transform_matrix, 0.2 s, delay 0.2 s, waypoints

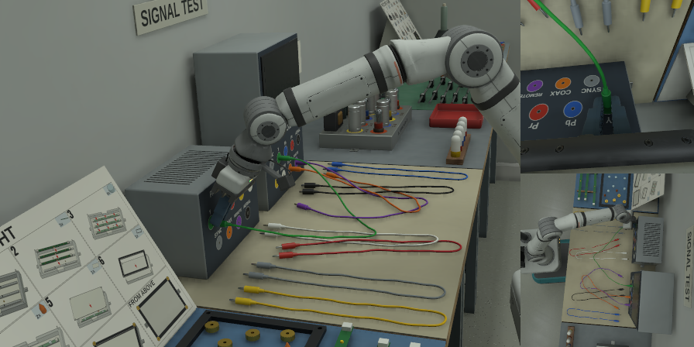R 740 126 117, 48 -7 -87, 16 99 1, 11. Camera 380 1316 631, 21 -92 -33, -98 -20 -7
matrix: -0.861 0.160 0.482 0.740 0.142 0.987 -0.073 0.126 -0.488 0.006 -0.873 0.117; gripper: 0.011

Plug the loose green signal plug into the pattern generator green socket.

matrix: -0.866 0.161 0.474 0.748 0.143 0.987 -0.074 0.124 -0.480 0.003 -0.877 0.118; gripper: 0.000
